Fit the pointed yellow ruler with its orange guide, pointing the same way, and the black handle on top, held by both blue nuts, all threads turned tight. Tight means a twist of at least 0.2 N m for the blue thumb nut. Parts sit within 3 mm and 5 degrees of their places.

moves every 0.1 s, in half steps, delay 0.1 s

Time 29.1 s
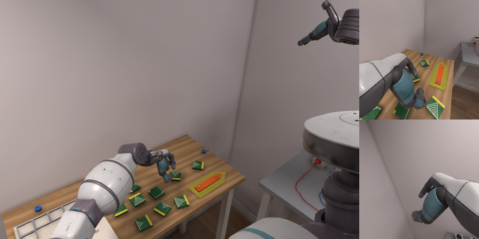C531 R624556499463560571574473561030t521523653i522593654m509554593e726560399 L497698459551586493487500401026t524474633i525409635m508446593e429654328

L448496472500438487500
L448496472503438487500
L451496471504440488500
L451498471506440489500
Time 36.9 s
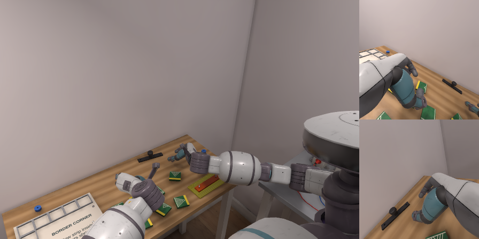C531 R499711511430560539549500587030t522523653i522593654m509554593e636690448 L461693445518566573597500477026t524474633i525409635m508446593e431667295

hold
hold
Lt500500501i500499502
Lt500505508i500492510m499499510
Lt501518518i502478519m498485539
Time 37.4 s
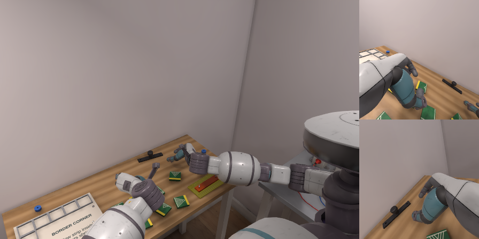C531 R498711510430560539549500587030t522523653i522593654m509554593e636690448 L461693445518566573597500477027t524474634i525409636m508446593e431667294

Lt501529518i504468515m499459555
Lt498531510i506476508m501435546
Li507489501m502442522
Lt497509499i505496500m502465505
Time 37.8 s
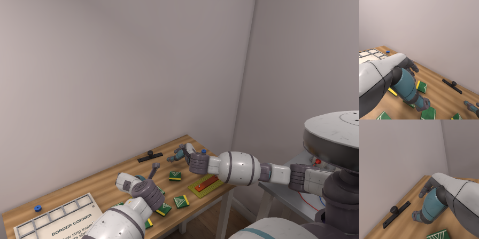C531 R498711510430560539549500587030t522523653i522593654m509554593e636690448 L461693445518566573597500477091t525503654i528376654m507407650e431667294

Lt498505499i503496499m501484500
hold
R497500500 Lt500498500i500503500m500501499
R478502508 Lt500494501i500505500m500507499
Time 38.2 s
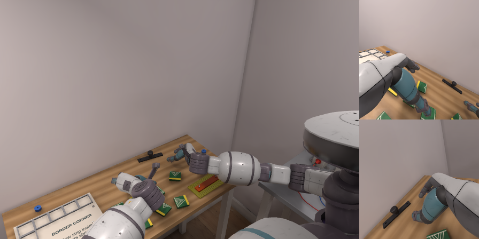C531 R498711510430560539549500587030t522523653i522593654m509554593e636690448 L461693445518566573597500477119t521513652i533372654m509370655e431667294

R455504518500498500500 Lt500491502i500507500m500510500
R430508526e432492505 Lt500490501i501505499m500511501
R415510532e417488505 Lt500489500i501504498m500511500
R410514536e409486499 Lt500489500i500505499m500511500
